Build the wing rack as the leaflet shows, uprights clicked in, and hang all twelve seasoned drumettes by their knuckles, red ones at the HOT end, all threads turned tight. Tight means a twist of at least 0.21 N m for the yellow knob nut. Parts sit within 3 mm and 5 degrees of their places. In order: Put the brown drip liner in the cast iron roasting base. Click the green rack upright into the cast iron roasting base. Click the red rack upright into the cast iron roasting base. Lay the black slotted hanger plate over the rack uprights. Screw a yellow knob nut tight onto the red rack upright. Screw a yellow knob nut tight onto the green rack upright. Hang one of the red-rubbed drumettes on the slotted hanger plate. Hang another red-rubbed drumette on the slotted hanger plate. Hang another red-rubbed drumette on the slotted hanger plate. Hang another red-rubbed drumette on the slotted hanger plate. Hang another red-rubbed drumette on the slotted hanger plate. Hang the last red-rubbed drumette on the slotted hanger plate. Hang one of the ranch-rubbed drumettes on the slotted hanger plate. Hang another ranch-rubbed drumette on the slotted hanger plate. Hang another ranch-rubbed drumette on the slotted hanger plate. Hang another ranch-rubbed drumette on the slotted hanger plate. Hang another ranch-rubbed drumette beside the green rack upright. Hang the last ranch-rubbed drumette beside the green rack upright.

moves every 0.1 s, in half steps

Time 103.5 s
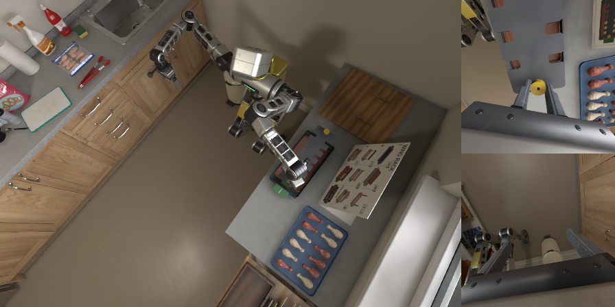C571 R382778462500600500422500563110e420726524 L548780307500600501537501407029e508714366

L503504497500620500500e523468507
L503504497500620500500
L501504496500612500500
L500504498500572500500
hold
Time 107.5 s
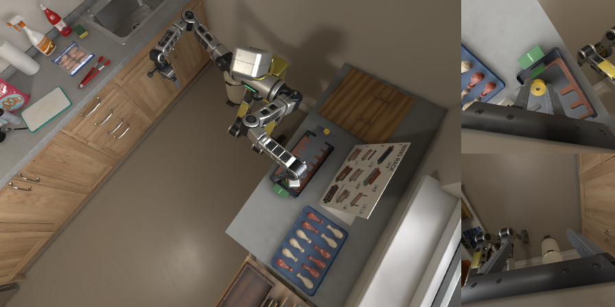C571 R382778462500600500422500563110e420726524 L548780307499600500509500600029e501732361

L504502499500620500500
L502502498500620500500e505476507
L502502498500620498500
L504502499498620500500e509474506
L504502499500620500500
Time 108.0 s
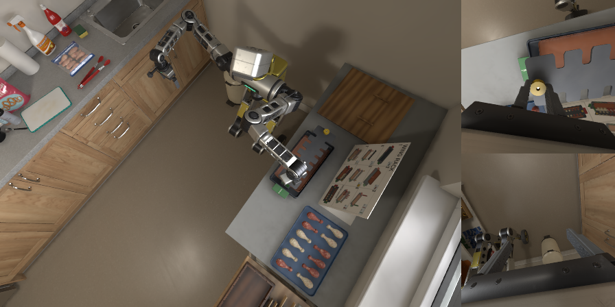C571 R382778462500600500422500563110e420726524 L548781307499600500593501536029e502725363

L502502498500620498500e511472507
L502502498500620498500
L502502498500620500500
L502502498500620500500e515470507
L502502498498620498500
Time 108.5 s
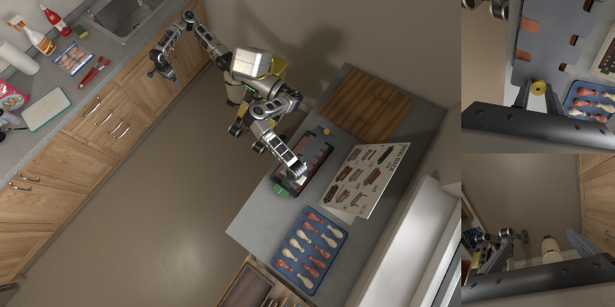C571 R382778462500600500422500563110e420726524 L548781307500600501573501431029e506718365

L502502498498620500500e519468508
L502502498500618500500
L502502498500618498500e523468507
L502502498500618498500
L502502498500612500500
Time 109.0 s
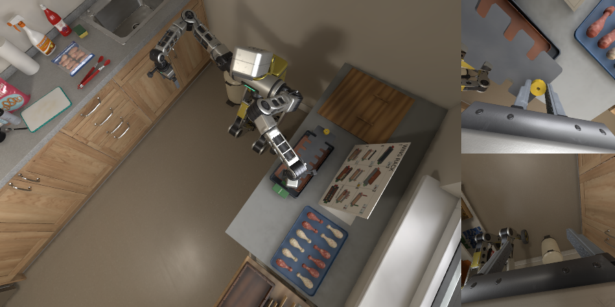C571 R382778462500600500422500563110e420726524 L548781307500600500471500404029e511709367

L502502498500570500500
L502502498500524500500
hold
hold
L502502498500450500510e490512498
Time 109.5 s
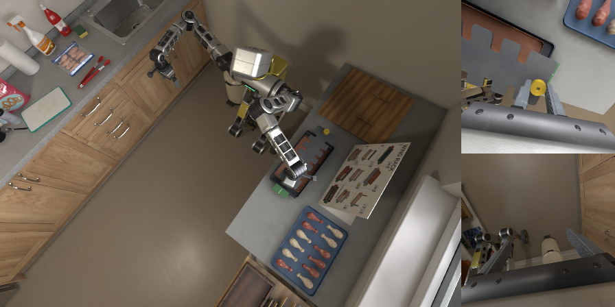C571 R382778462500600500422500563110e420726524 L548781307500600500455500410029e513707367

L502502498500400500508
L502502498500380500500e475532492
L498500500500380500500
L498500502500382500500
L500500500500382500500e481530494
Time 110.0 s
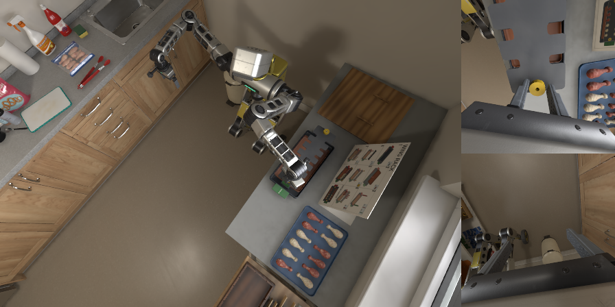C571 R382778462500600500422500563110e420726524 L548781307500600500560500420037e507716365

L500500500500382500500
L500500500500382500500e487526493
L500500500500382500500
L500500500500380500500
L500500500500380500500e489524495
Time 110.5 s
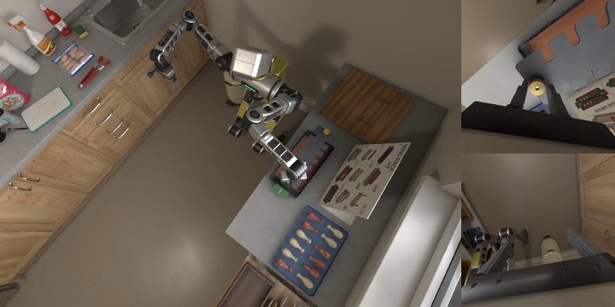C571 R382778462500600500422500563110e420726524 L549781307500600500598500519037e503724363

L500500500500382500500
L500500500500382500500
L500502500498382500500e493522494
L500502500498382500500
L500500500500380500500
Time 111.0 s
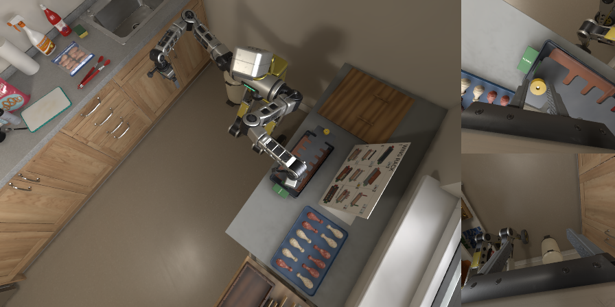C571 R382778462500600500422500563110e420726524 L549781307500600500527500596037e501730362

L500500500500380500500e497520493
L500500500500382500500
L500500500498382502500
L500502500498380500500e497516497
L500500500500380500500
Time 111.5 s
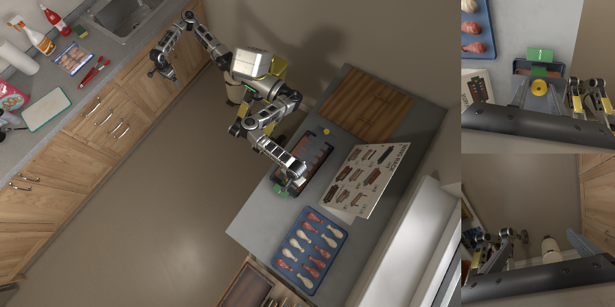C571 R382778462500600500422500563110e420726524 L548781307500600500425500566037e500736360

L500500500500382500500
L500500500500382500500e499516496
L500500500500398500482
L500500500500480500500
L502500498500568500500
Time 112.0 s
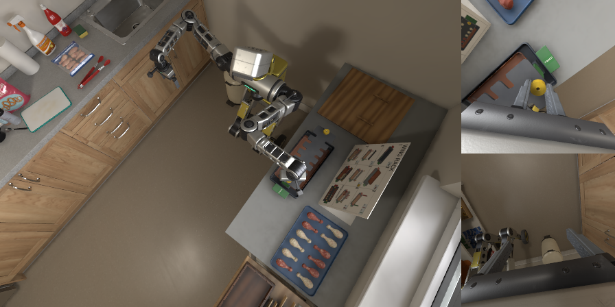C571 R382778462500600500422500563110e420726524 L548781307500600500401500511029e500739359

L502500498500610500500e501480506
L502500498500620500500
L502500498500622500500
L502500498500620500500e503480505
L502500498500620500500
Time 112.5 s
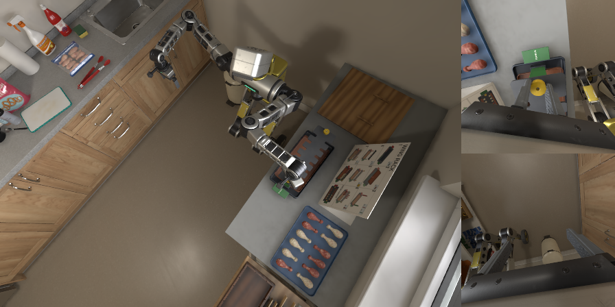C571 R382778462500600500422500563110e420726524 L548781307500600500465500594029e500735360

L502500498500620500500e505476507
L502500498500620500500
L502500498500620500500
L502500498500620500500e507474506
L502500498500620498500
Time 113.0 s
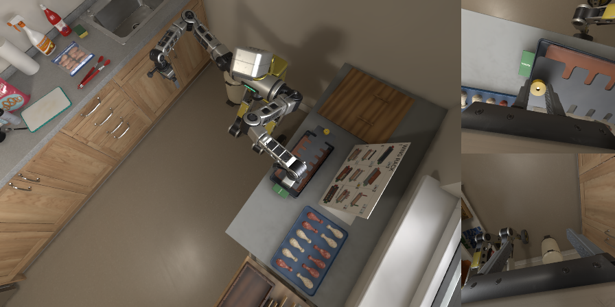C571 R382778462500600500422500563110e420726524 L548781307499600500569500573029e501729362

L502500498500620498500e509474506
L502500498500620500500
L502500498500620500500
L502500498500620498500e511472507
L502500498500620500500
